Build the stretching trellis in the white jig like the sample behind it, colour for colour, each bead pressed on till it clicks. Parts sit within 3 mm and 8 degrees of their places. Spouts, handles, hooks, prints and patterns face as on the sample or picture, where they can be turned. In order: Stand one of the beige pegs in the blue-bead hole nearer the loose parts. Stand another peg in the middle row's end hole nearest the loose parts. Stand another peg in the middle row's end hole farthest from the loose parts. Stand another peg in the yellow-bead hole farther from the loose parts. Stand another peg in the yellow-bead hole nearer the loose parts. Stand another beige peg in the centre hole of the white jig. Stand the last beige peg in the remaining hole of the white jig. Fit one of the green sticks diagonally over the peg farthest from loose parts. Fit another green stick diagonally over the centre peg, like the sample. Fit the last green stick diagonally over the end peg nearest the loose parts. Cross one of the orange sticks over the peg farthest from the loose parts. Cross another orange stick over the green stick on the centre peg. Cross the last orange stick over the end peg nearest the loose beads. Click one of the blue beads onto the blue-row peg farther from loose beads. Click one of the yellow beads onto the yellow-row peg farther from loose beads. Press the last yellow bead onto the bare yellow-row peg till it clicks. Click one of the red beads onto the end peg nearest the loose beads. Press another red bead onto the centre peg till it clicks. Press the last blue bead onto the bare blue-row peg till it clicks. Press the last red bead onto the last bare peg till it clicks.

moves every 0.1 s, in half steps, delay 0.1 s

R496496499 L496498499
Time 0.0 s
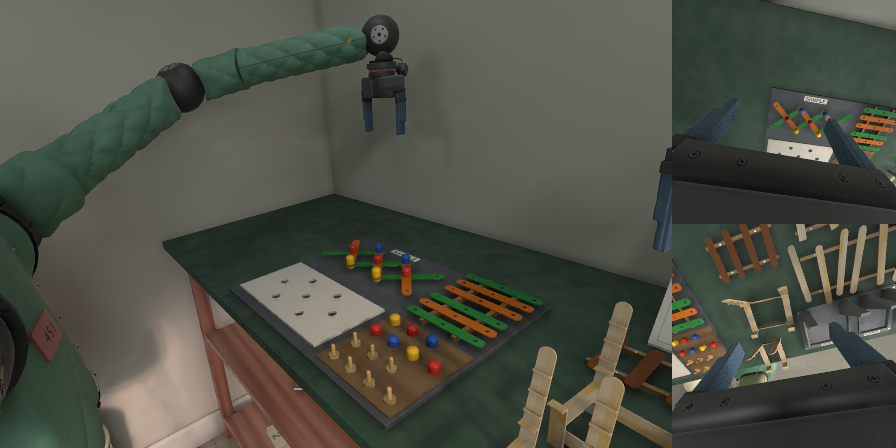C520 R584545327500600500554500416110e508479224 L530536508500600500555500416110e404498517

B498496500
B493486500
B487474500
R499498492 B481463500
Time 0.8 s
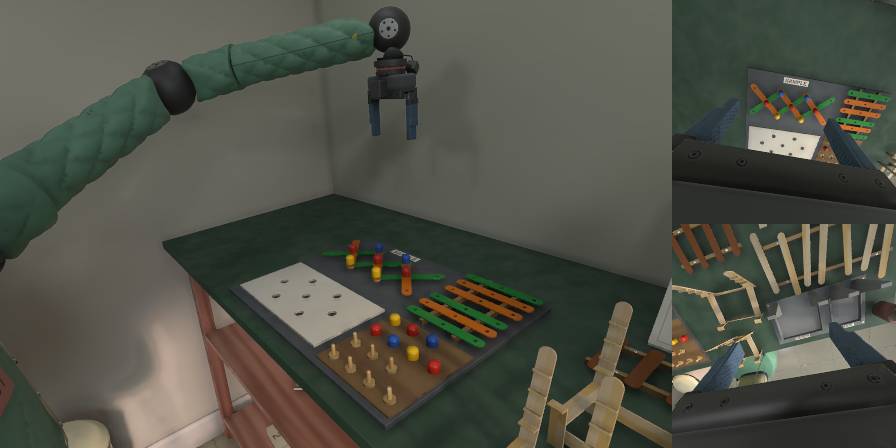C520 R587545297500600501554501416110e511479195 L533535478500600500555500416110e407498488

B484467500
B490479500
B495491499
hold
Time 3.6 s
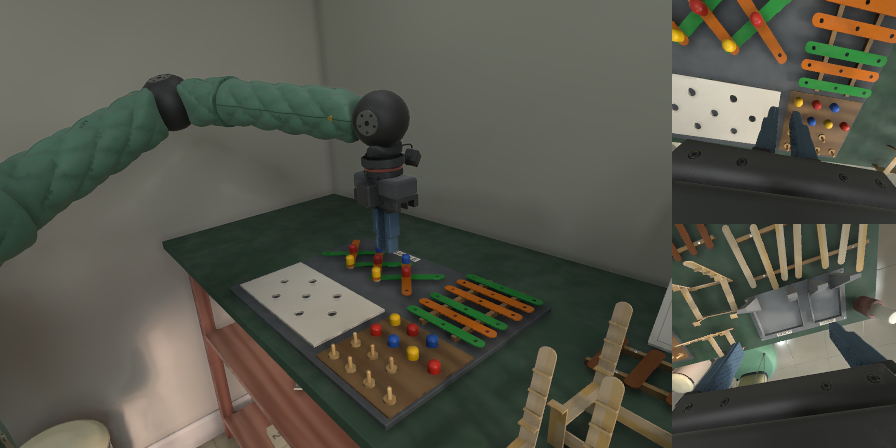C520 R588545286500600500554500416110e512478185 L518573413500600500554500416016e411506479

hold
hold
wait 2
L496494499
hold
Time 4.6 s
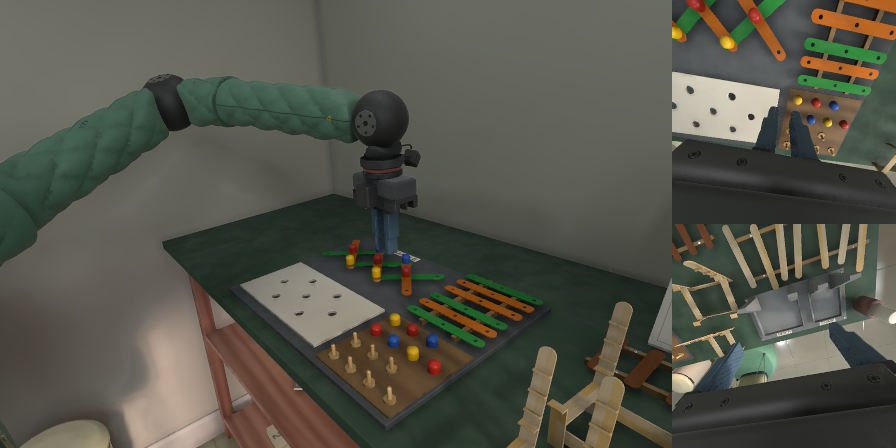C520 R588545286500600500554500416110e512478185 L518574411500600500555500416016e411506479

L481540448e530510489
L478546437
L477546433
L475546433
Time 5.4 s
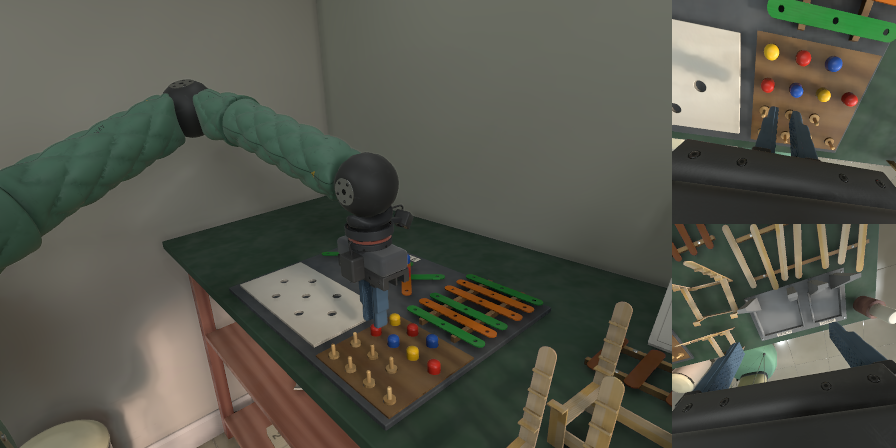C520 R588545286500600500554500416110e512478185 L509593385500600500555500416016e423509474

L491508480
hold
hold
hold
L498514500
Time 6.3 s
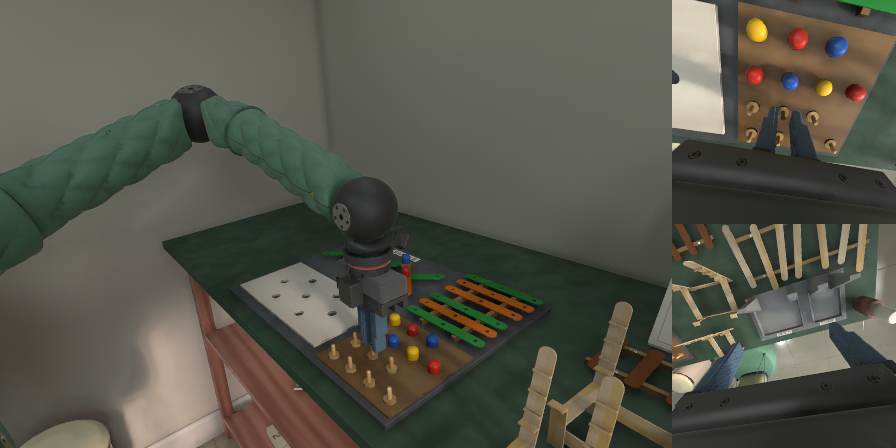C520 R588545286500600500554500416110e512478185 L509600382499600500555500416016e427513473

L496500499
hold
hold
L498498500500500498484
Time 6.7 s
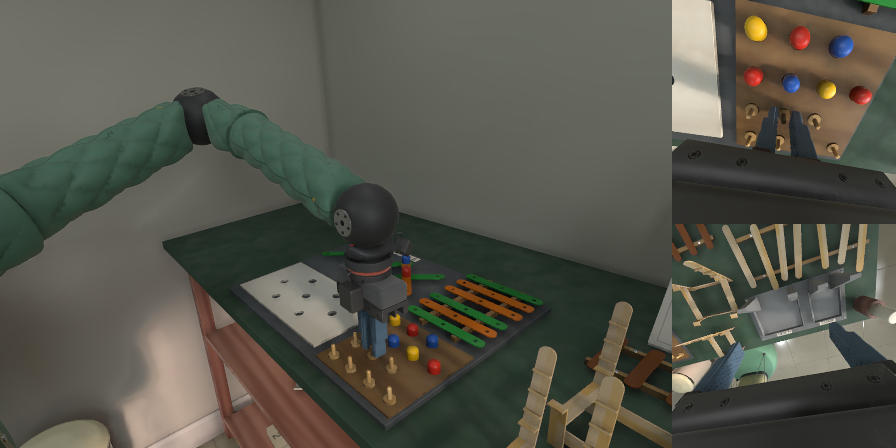C520 R588545286500600500554500416110e512478185 L508601382499600500555500416016e427514473

hold
L498496502500500500500
hold
hold
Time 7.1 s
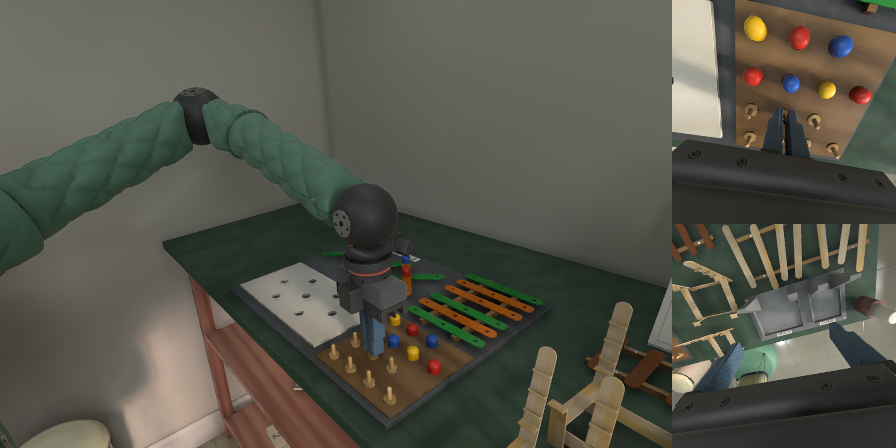C520 R588545286500600500554500416110e512478185 L508601382500600500554500416004e427514473

hold
L498492500
L498468500
L497442506e492476497
L489446529e472478509
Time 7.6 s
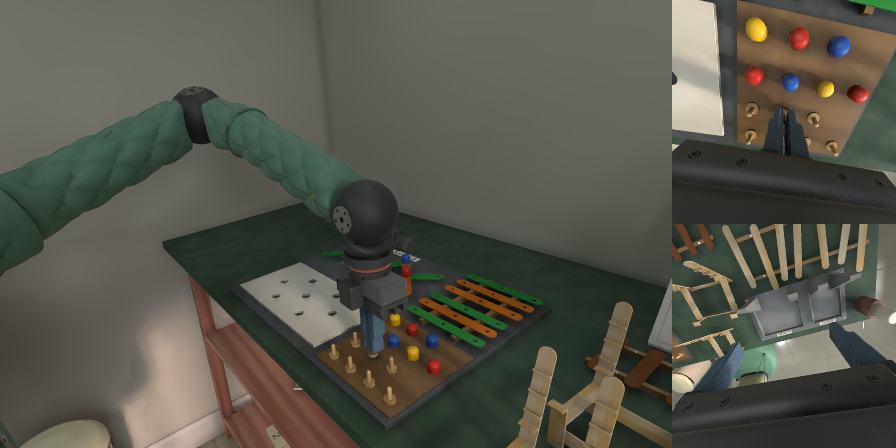C520 R588545287500600500554500416110e512478185 L508596382500600500554500416004e425510473

L481464553e455496523
L472482582e437510536
L469492600e426516540
L468496604e422518539
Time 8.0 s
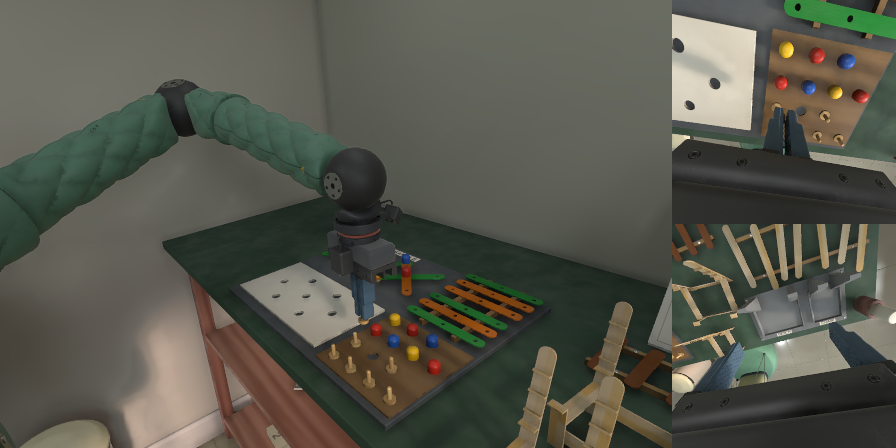C520 R588545287500600500554500416110e512478185 L504590396500600500554500416004e410510481

L466498602e425524536
L468498602e426522532
L468508602e430524527
L474532581e454532520
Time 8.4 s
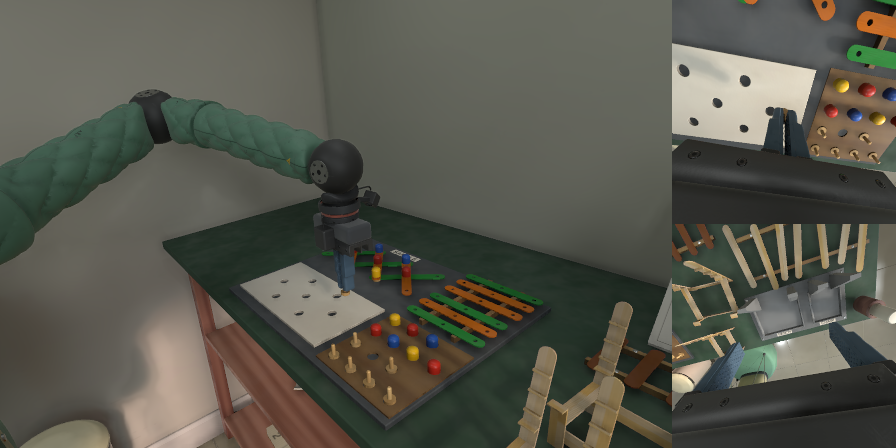C520 R588545286500600500554500416110e512479184 L498590419500600500554500416004e392514488

L480552557e473536516
L489538529
hold
hold
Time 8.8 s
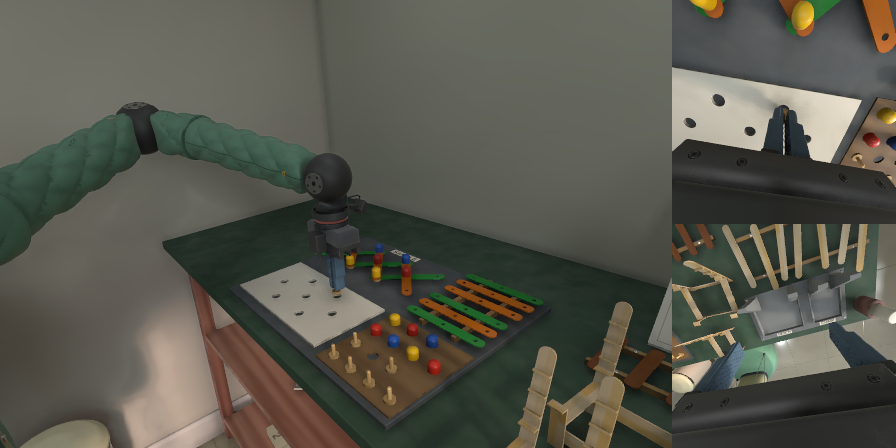C520 R588545287500600500554500416110e512479184 L495599430500600500555500416004e387519490

hold
hold
L498498502
L498500502
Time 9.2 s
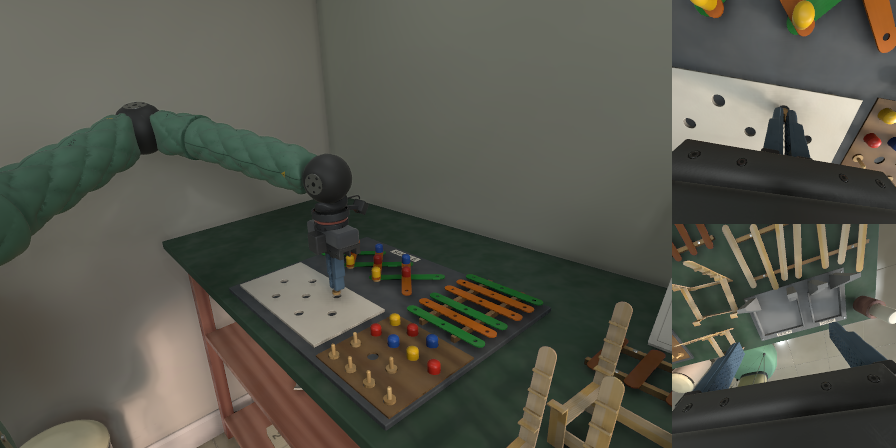C520 R588545286500600500554500416110e512479185 L495598429500600500554500416004e387519490

L498504500
L498506500
L498510500
L498508502
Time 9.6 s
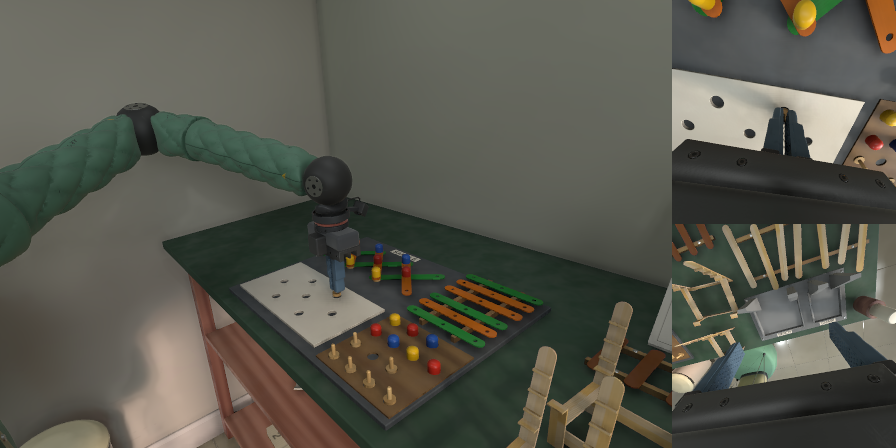C520 R588545286500600500554500416110e512479185 L495600429500600500554500416004e387520491

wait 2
L498498500
hold
L498498500500500498512
hold
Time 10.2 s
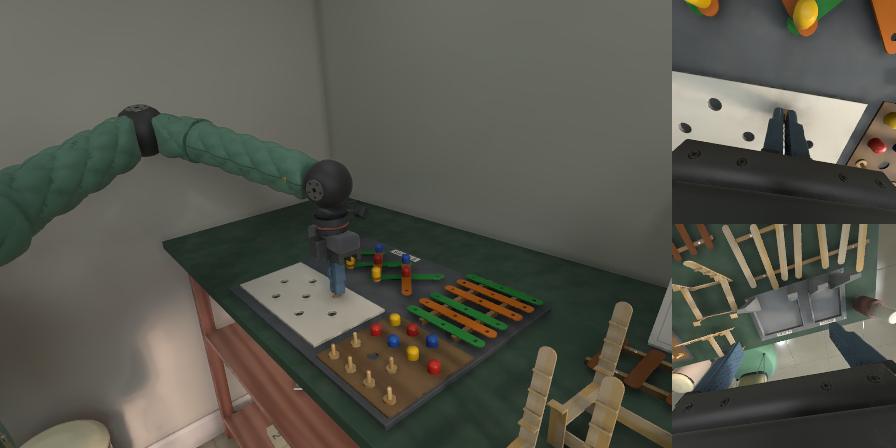C520 R588545286500600500554500416110e512479185 L495601429500600500554500416004e387520491

hold
hold
L498488500
L498468500
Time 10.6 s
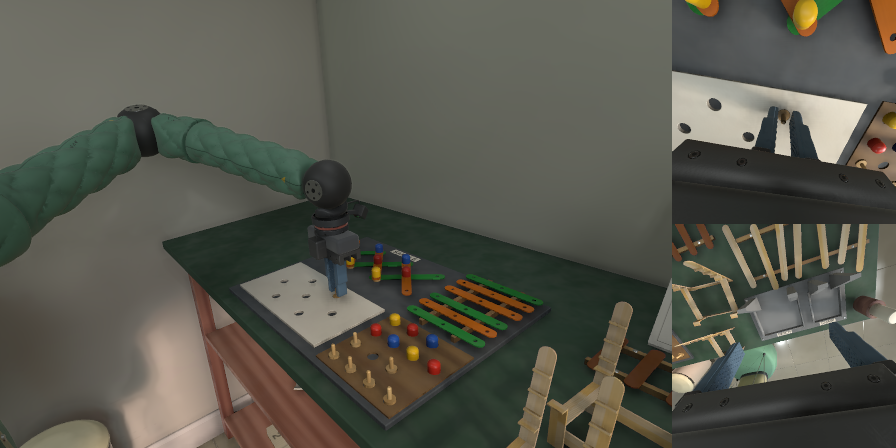C520 R588545286500600500554500416110e512479185 L495601429500600500554500416016e387520491

L502458486
L510462463e535480488
L521474437e560478480
L529486414e582484474
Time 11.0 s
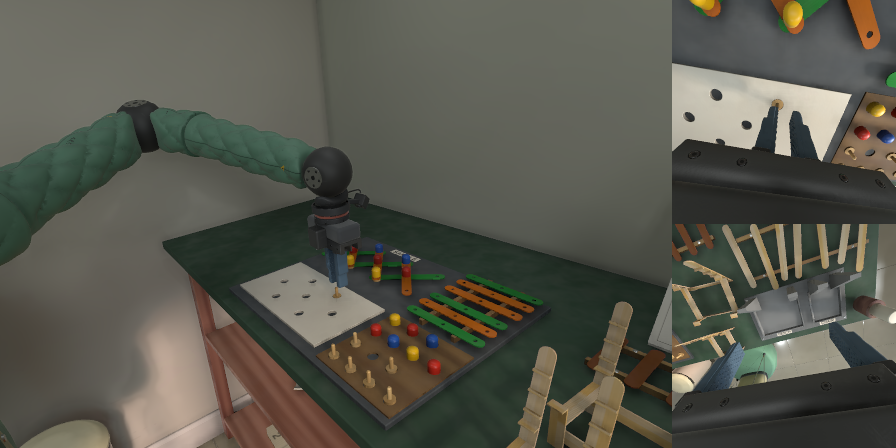C520 R588545286500600500554500416110e512479184 L497593424501600500555500416016e393515488

L532494406e591490469
L533494402e591488465
L533496404498500500500e592494461
L533498402e593494457
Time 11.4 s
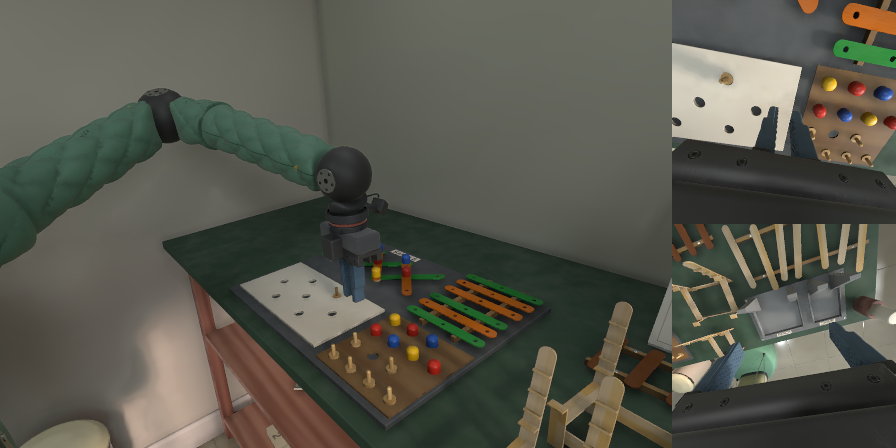C520 R588545286500600500554500416110e513478185 L504592403500600501555500416016e411511480

L533502404e591498455
L533504400e594500449
L529510412e585506452
L522518433e568512461
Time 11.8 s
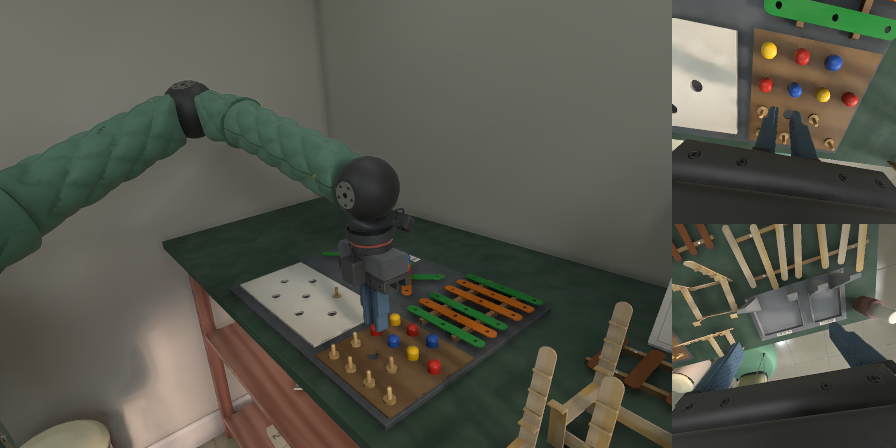C520 R588545286500600500554500416110e512478185 L512593381500600500554500416016e429510470

L511516459
L502506486
L498500500
hold
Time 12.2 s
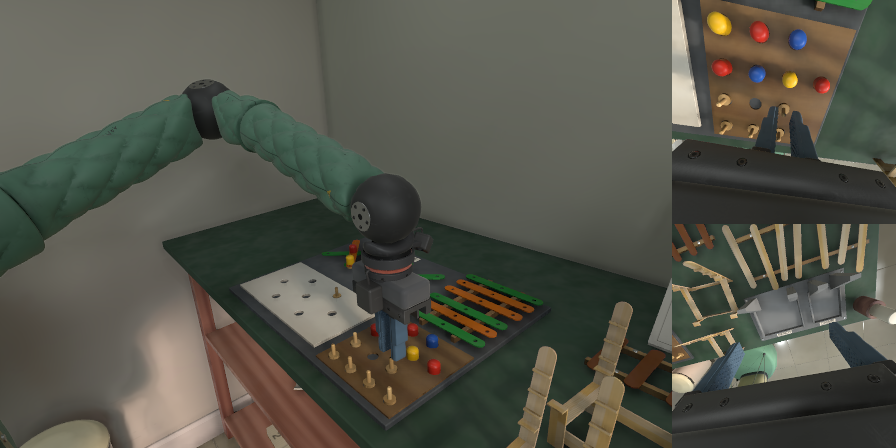C520 R588545287500600500554500416110e512478185 L515596374500600500555500416016e434511467

hold
L498506500
L498514500
L498518500
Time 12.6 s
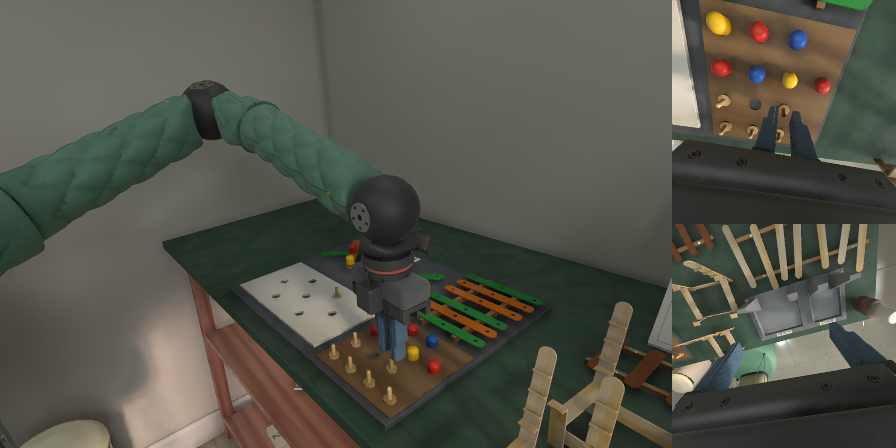C520 R588545286500600500554500416110e512478185 L515598374500600500554500416016e435512467

L498516500
L498508500
hold
L498498500
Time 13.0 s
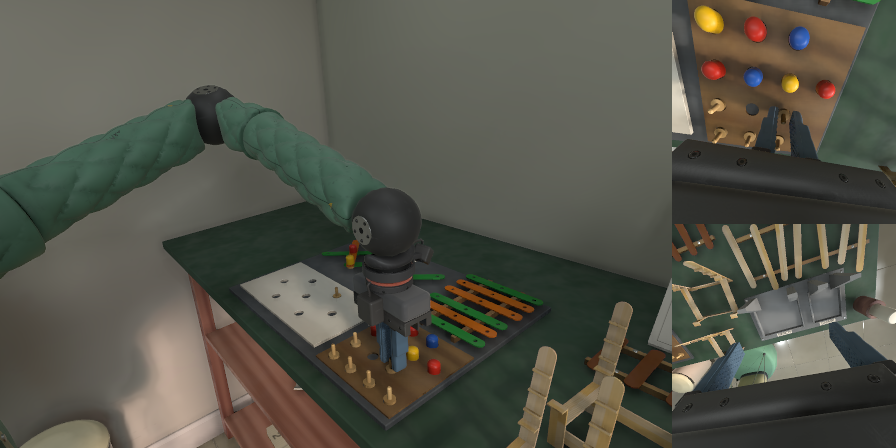C520 R588545286500600500554500416110e512478185 L515601374500600500554500416016e435513467

hold
L498498502500500500484
hold
hold
hold
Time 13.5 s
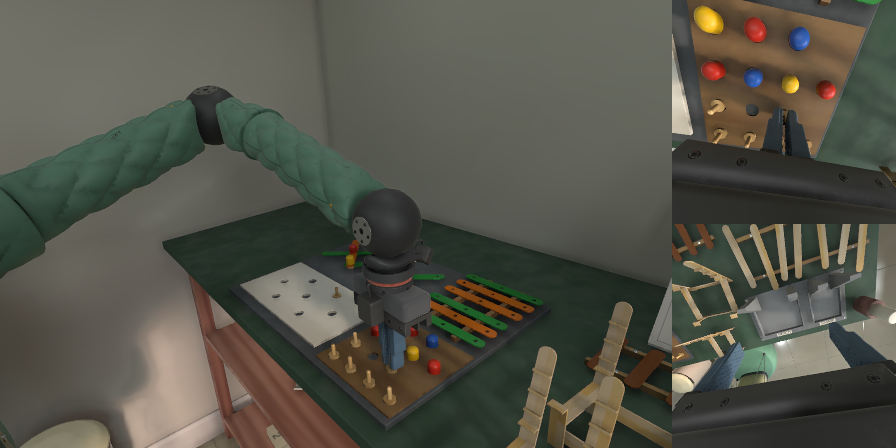C520 R588545286500600500554500416110e512478185 L515601374500600500554500416004e435513467

L498492500
L498466500
L495442503e492476497
L484446524e474478510
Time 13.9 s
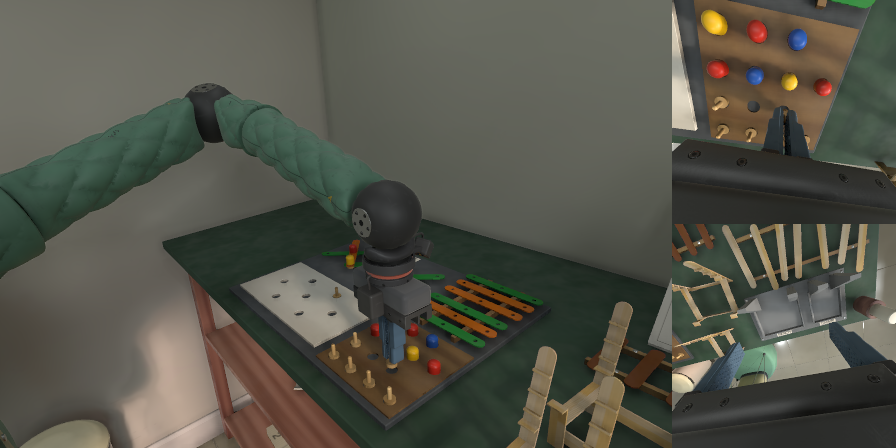C520 R588545286500600500554500416110e512478185 L515595374500600500554500416004e434510467

L469464548e455492527
L458482570e438506540
L451490585e427512546
L448496588e423514544
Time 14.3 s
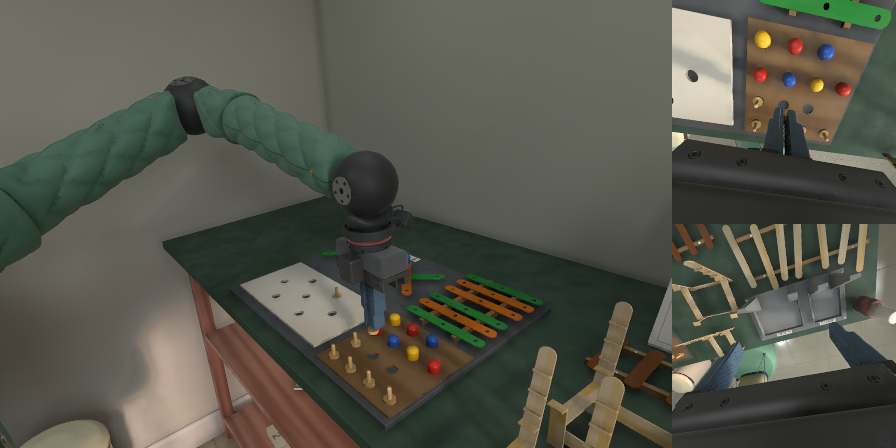C520 R588545287500600500554500416110e512478185 L507590388501600500554499416004e419509476

L451498587
L448502588
L451506585
L460530568e443526527
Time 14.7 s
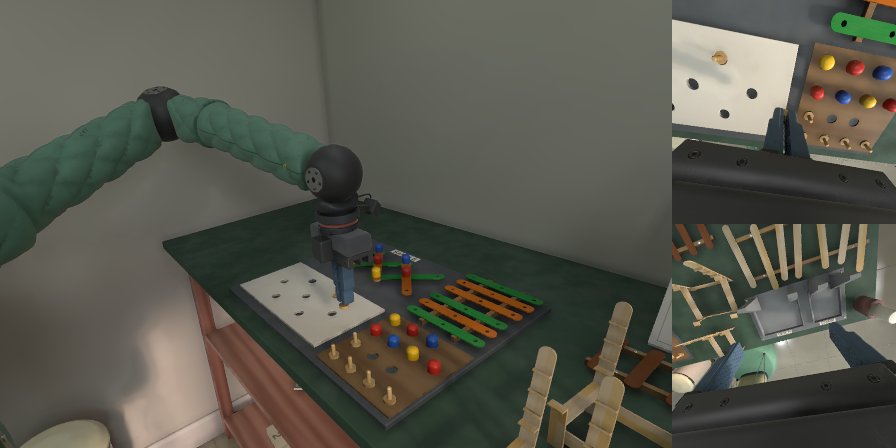C520 R588545286500600500554500416110e512479184 L496591407500600500554499416004e399513486

L471552548
L485538526
hold
hold
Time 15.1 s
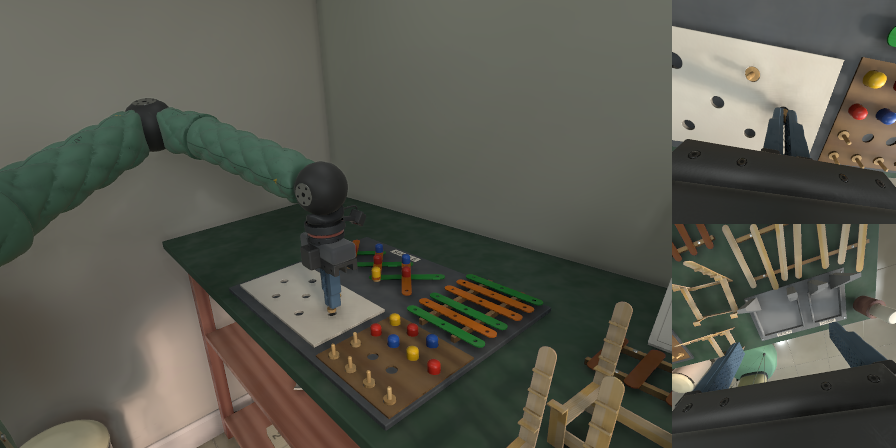C520 R588545286500600500554500416110e513479185 L493599414500600500554500416004e394517488

hold
L496500501
L496504501
L498510500
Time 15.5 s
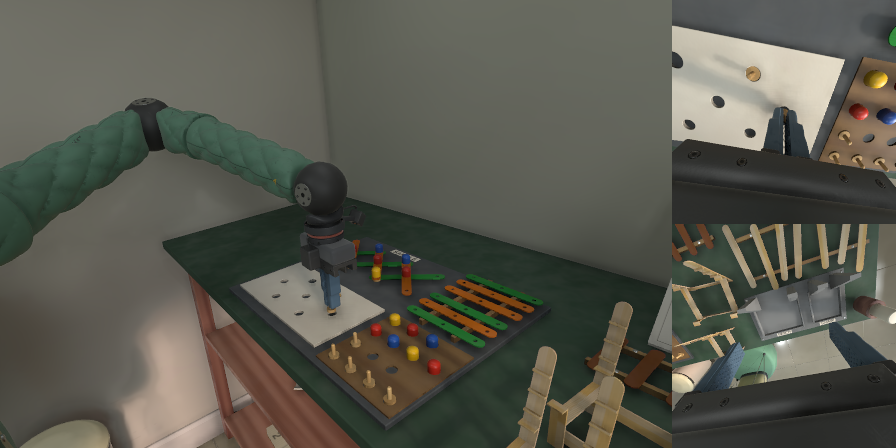C520 R588545286500600500554500416110e513479185 L492599414500600500554500416004e393517488

L498510500
L498506500
hold
hold
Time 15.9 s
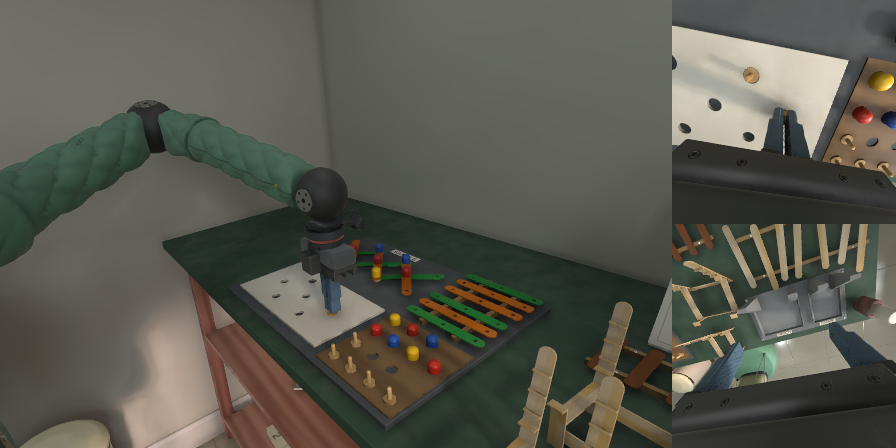C520 R588545286500600500554500416110e513479185 L493601414500600500554500416004e394518489

L498498502500500500512
hold
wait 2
L498494500
L496478499
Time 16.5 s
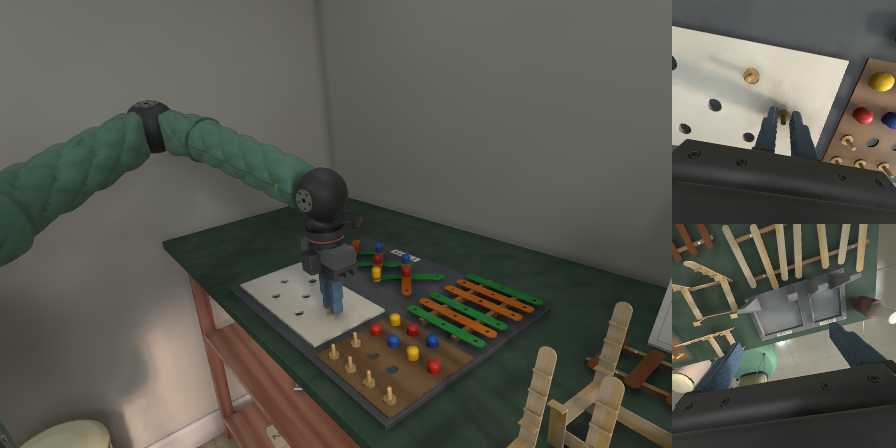C520 R588545286500600500554500416110e512479185 L493601414500600500554500416016e394518489

L499460496
L506460475e527478486
L517468448
L527478424
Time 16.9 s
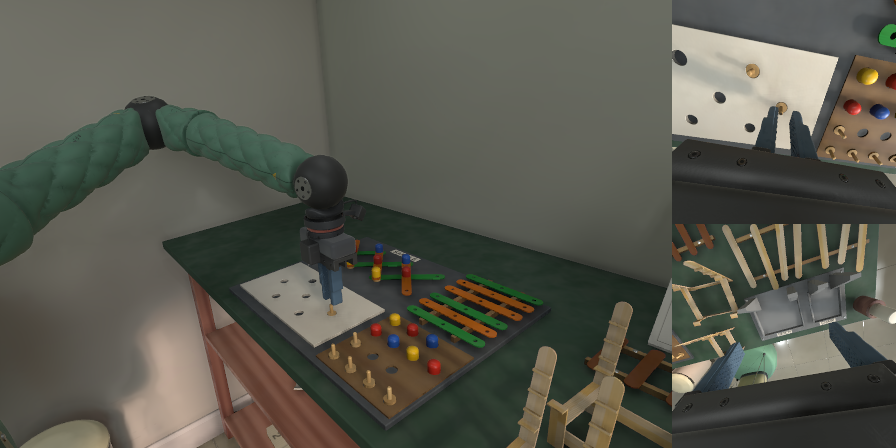C520 R588545286500600500554500416110e512478184 L494594410500600500555500416016e398513486

L531490412e587486464
L533494402e597486456
L531496402e598490452
L531498402e596496450
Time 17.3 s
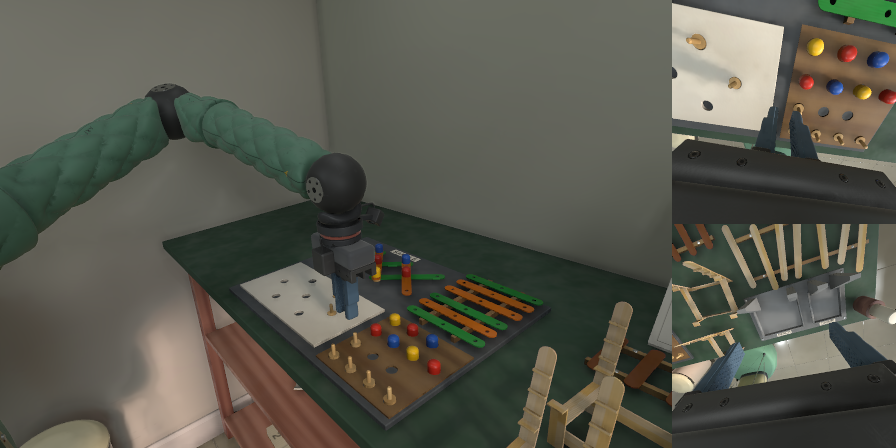C520 R588545286500600500554500416110e513478185 L501592391500600500555500416016e417509477

L533500402e597498444
L532502406e591502443
L532504406e587504442
L523514423
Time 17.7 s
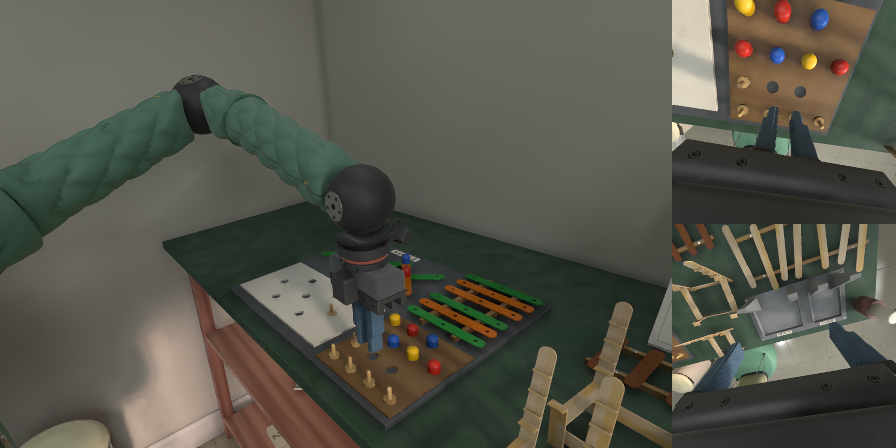C520 R588545286500600500554500416110e512478185 L508593369500600500555500416016e436507464

L515520448
L506512475
L501502492
hold
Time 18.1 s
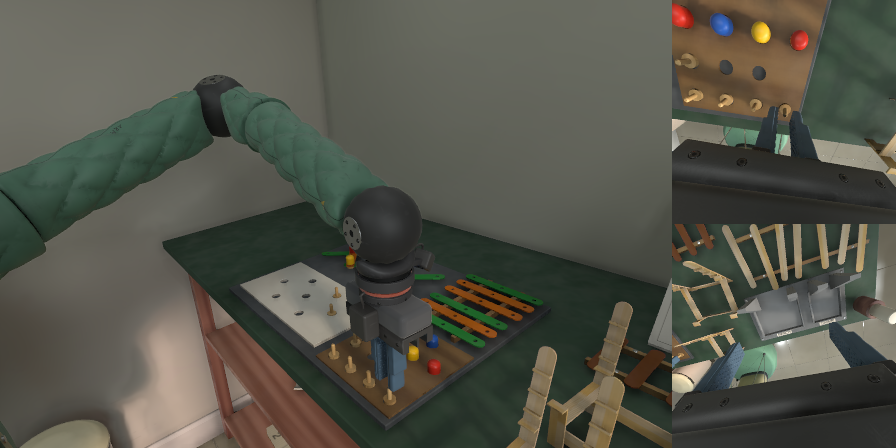C520 R588545287500600500554500416110e512478185 L512596359500600500555500416016e443509460

hold
L498506500
L500516500
L500520500
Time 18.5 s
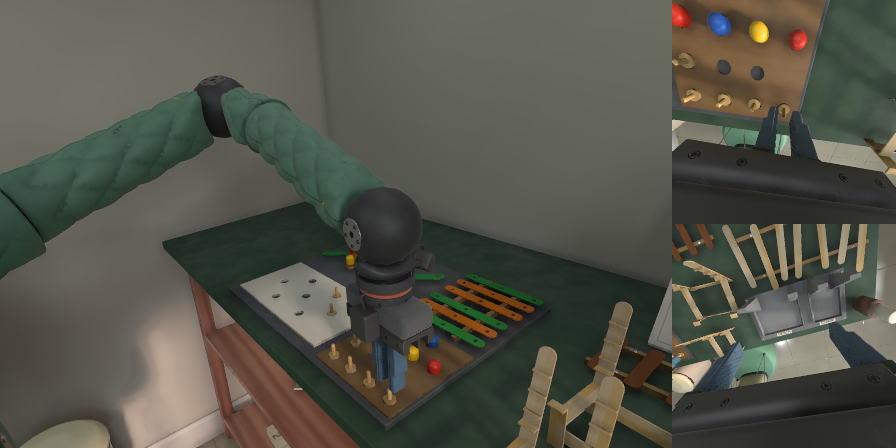C520 R588545286500600500554500416110e512478185 L512598359500600500554500416016e443510460

L498516500
L496508501
hold
hold
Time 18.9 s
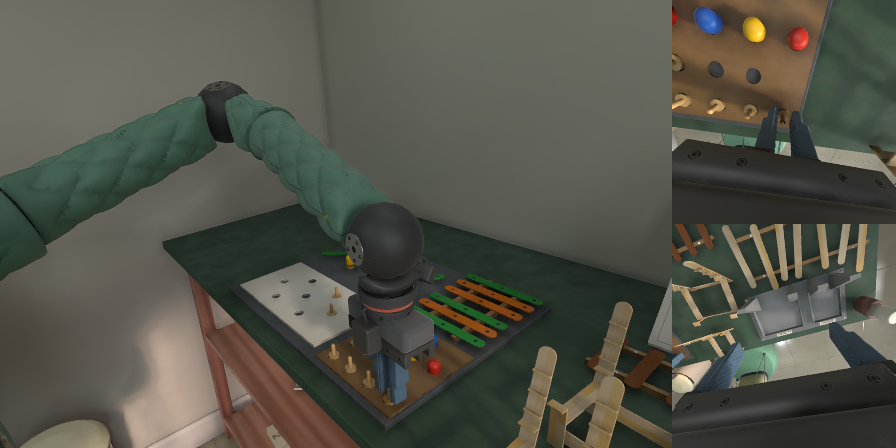C520 R588545286500600500554500416110e512478185 L512601359500600500554500416016e444512460

hold
L498496500500500500484
hold
hold
hold
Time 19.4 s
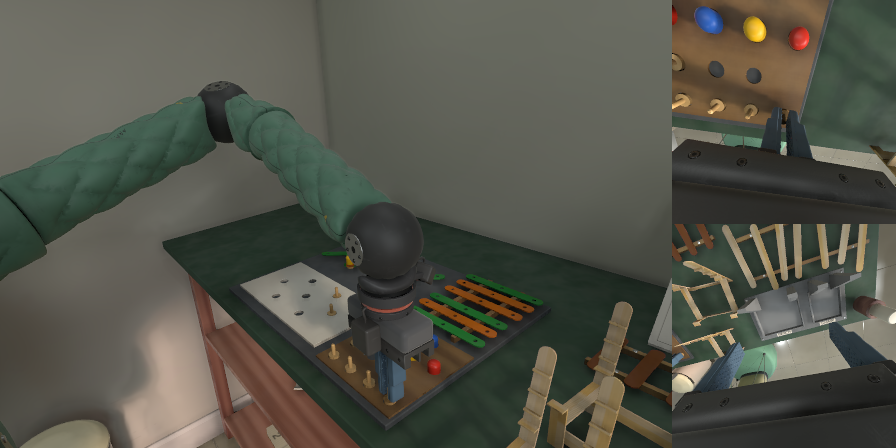C520 R588545286500600500554500416110e512478185 L512601359500600500554500416004e444512460

L498482502
L498452502e497478493
L492440513
L480454535
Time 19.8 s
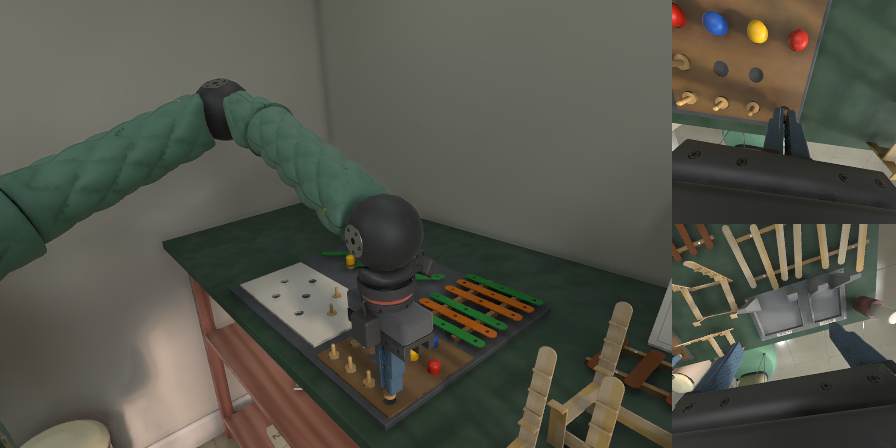C520 R588545287500600500554500416110e512478185 L512594359500600500554500416004e441507460

L465476559
L456486580e432506551
L452494587e424508554
L452494591e420512551
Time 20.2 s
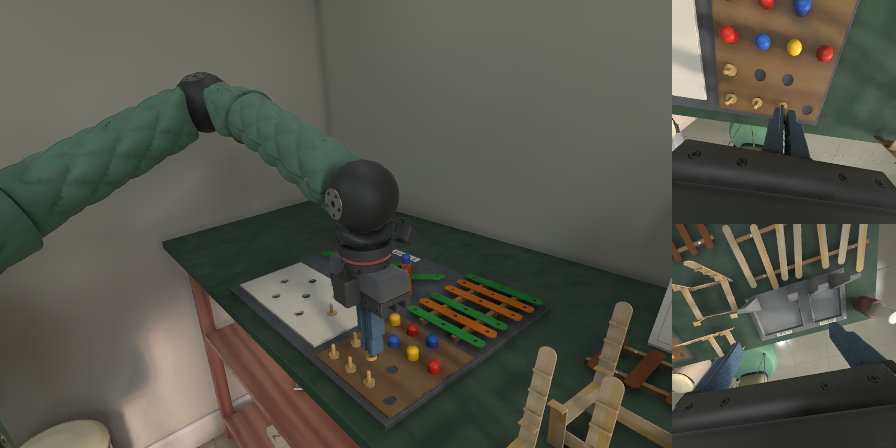C520 R588545287500600500554500416110e512478185 L505590374500600500554500416004e425507472

L452496587e419516549
L452494589e415516546
L450496589e416520542
L450498589e414520538
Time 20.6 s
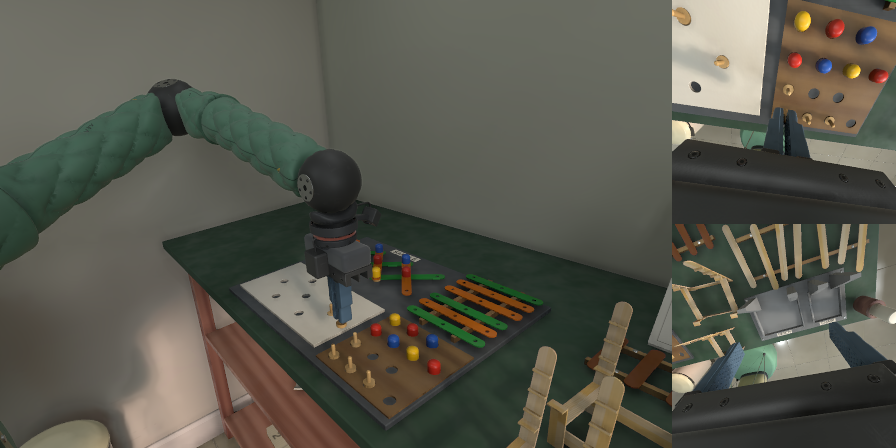C520 R588545286500600500554500416110e512478185 L495589393500600500554500416004e405510483

L452500589e415524534
L452498589e414522530
L452498589e414524526
L452498591e413524522
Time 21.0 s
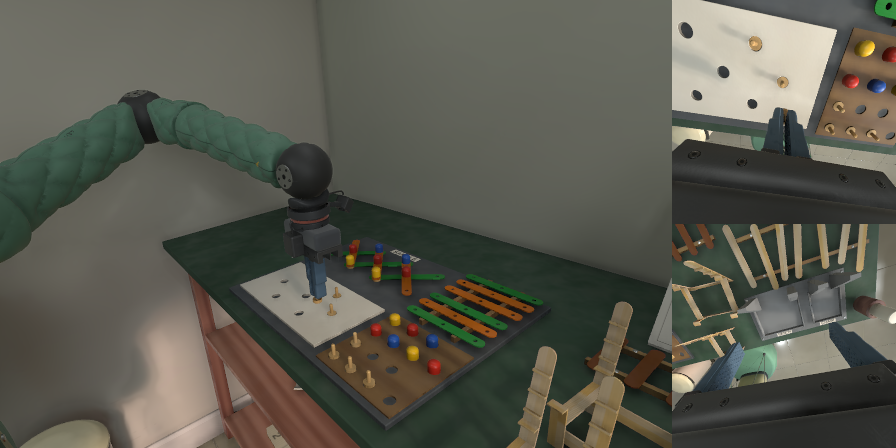C520 R588545287500600500554500416110e513478185 L485589413500600500554500416004e383514490

L452500589e414524518
L452500591e412524515
L452502589
L452504591
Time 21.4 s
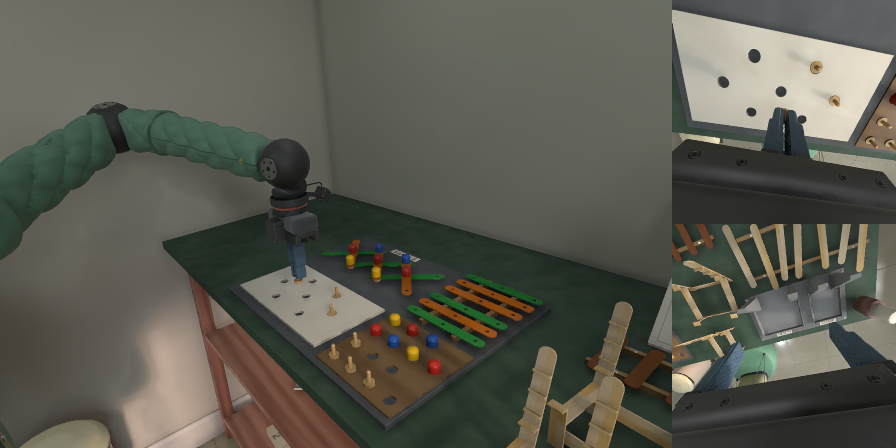C520 R588545286500600500554500416110e513479185 L475590433500600500554500416004e362519494

L455520582
L465544561e455530504
L479548537
L491524515
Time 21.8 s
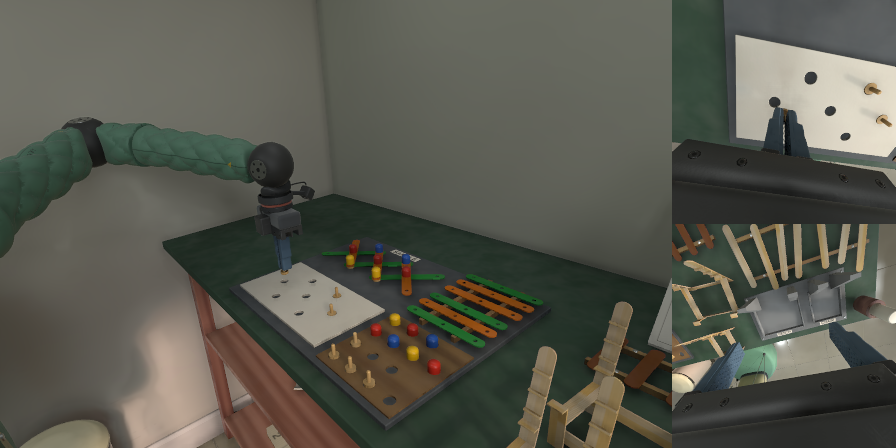C520 R588545287500600500554500416110e513479185 L467597449500600500554500416004e350526495

L498504502
hold
hold
hold
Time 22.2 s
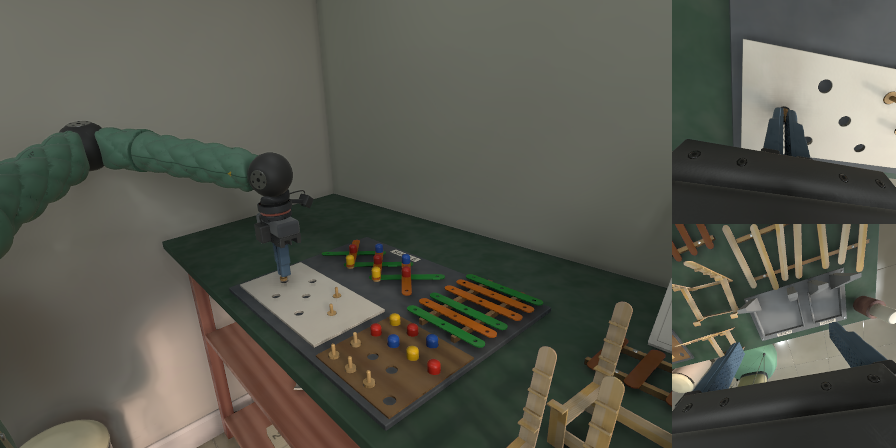C520 R588545287500600500554500416110e513479185 L466599450500600500554500416004e349526495

L498500500
L498504500
L498508500
L498510500
L498506500
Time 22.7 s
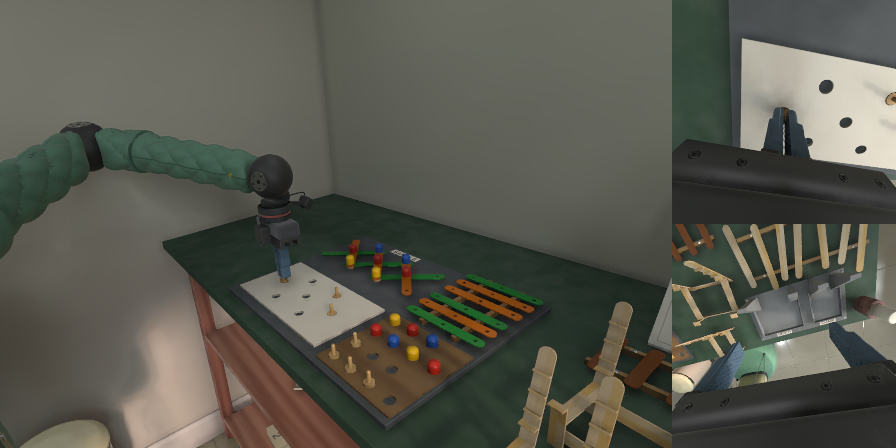C520 R588545287500600500554500416110e513479185 L466600450500600500554500416004e350527495

hold
hold
L498500500500500498512
hold
L498498500500500500500
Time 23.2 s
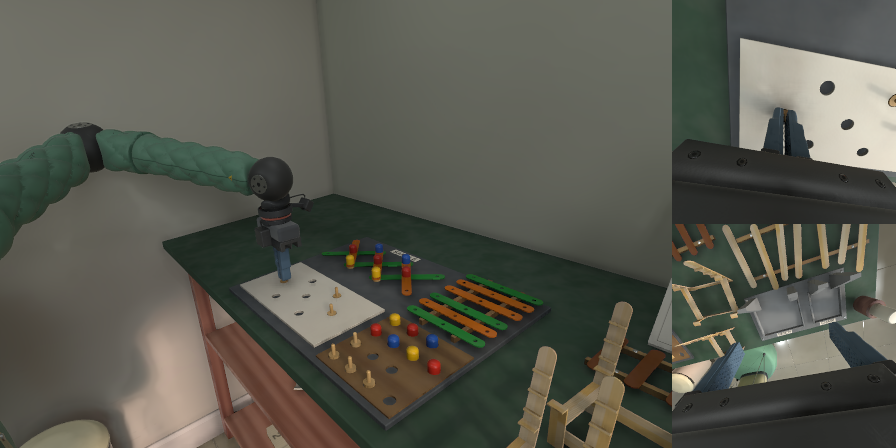C520 R588545287500600500554500416110e513479185 L466601450501600500554500416016e349527495

hold
L498486500
L498466500
L504458487
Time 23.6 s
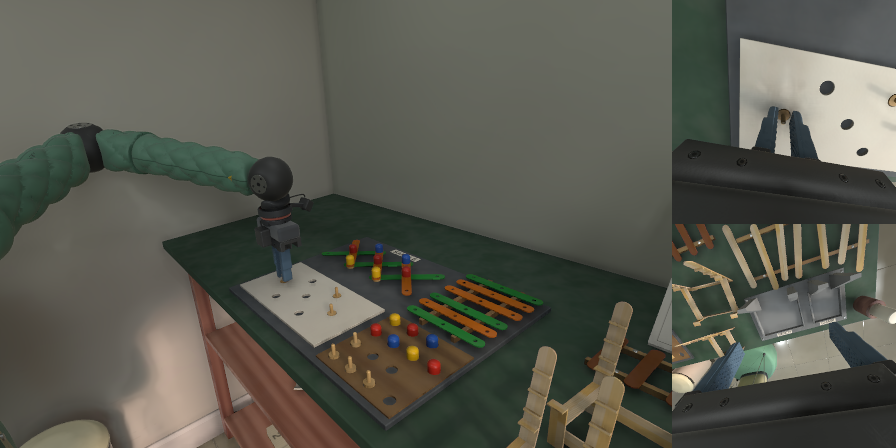C520 R588545287500600500554500416110e513479185 L466599450500600500554500416016e349527495

L515464462e539478499
L527476438e565472497
L538484419e584470496
L542492412e594476494
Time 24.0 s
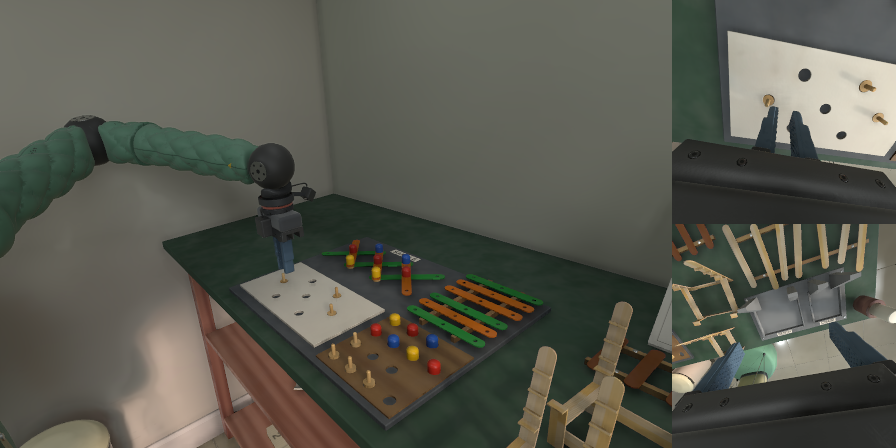C520 R588545286500600500554500416110e513479185 L471593440500600500554500416016e360521494

L540494409e597478490
L538496409e600480485
L541496406e605480482
L541498406e608484476
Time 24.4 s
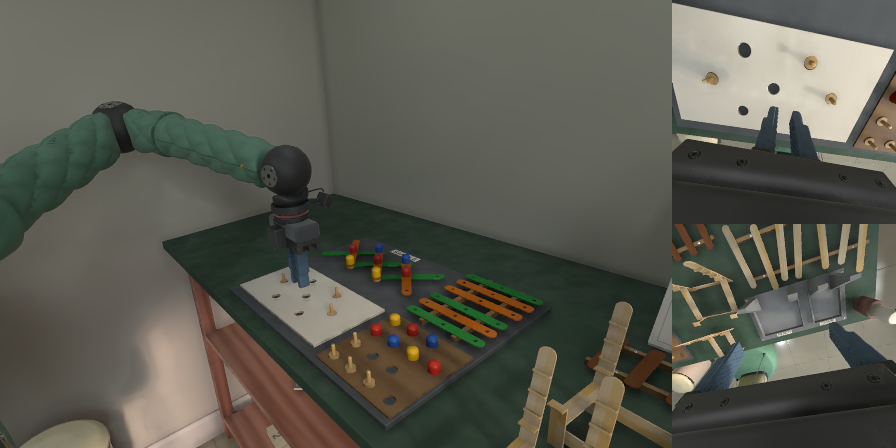C520 R588545286500600500554500416110e513479185 L480592420500600500555500416016e381515491

L542498408e606488474
L540500409e605488467
L540500408e606488463
L540502409e605492457
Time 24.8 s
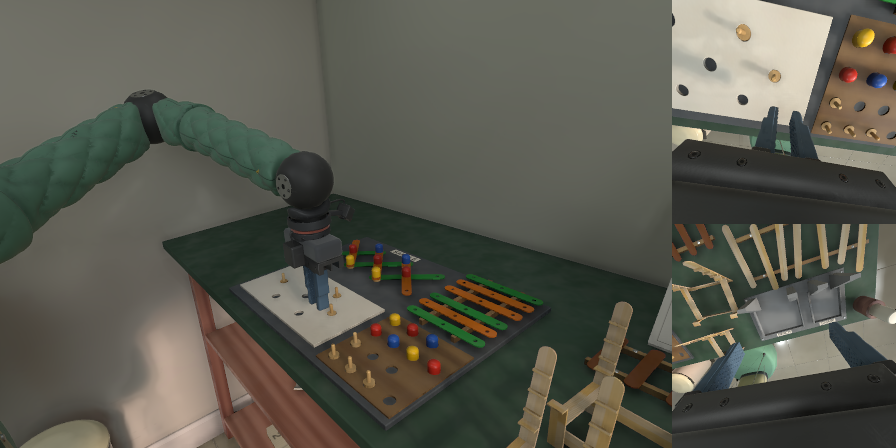C520 R588545286500600500554500416110e513478185 L489592399500600500554500416016e403511484

L540502408e603496455
L534508419e590504459
L527516438e573510466
L517518462e548512478
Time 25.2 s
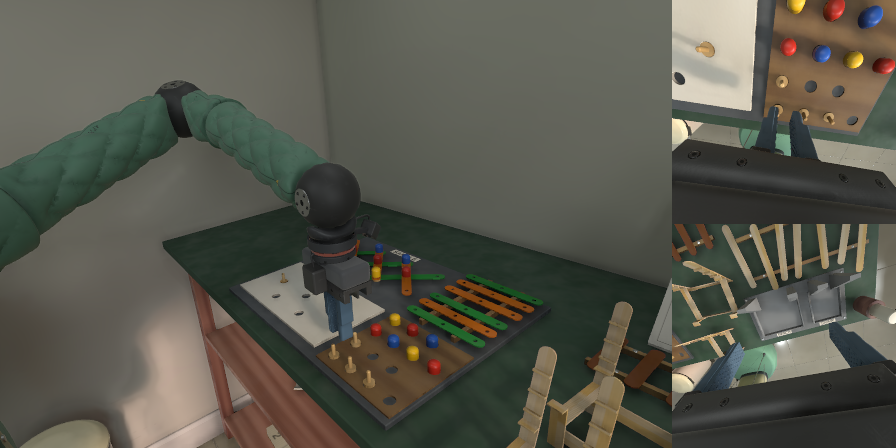C520 R588545286500600500554500416110e512478185 L498594380500600500554500416016e422510474

L505508485
hold
hold
hold
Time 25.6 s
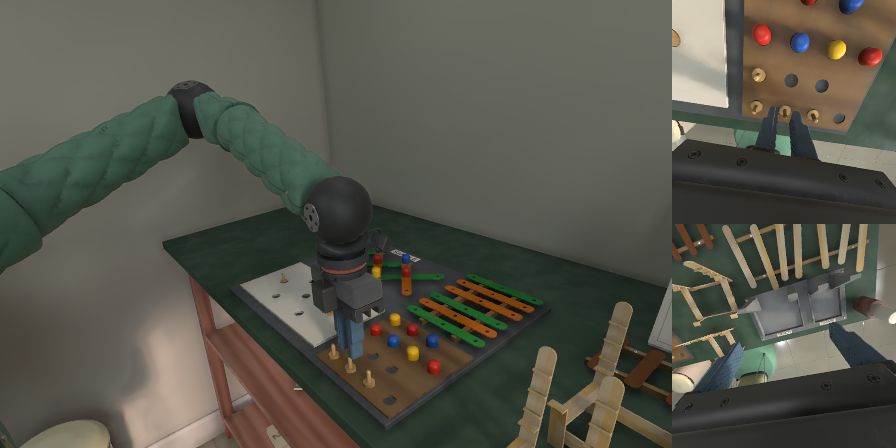C520 R588545287500600500554500416110e512478185 L499596377500600500555500416016e424510473

L498506498
L499516496
L499520496
L498516498
